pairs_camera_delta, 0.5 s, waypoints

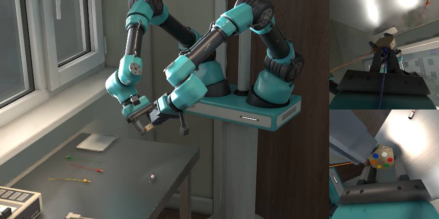R -56 63 1945, 55 83 -7, -80 50 -35, 45. L -27 29 1903, -61 48 63, -76 -13 -64, 17. Camera 1611, -2 -94 -34

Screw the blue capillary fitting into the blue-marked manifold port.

R: position x=-1 y=+0 z=+1 rotation rx=-0.2 ry=-0.3 rz=+0.2 grip=-10 | L: position x=+10 y=-12 z=-9 rotation rx=+0.4 ry=-0.7 rz=-0.2 grip=+21
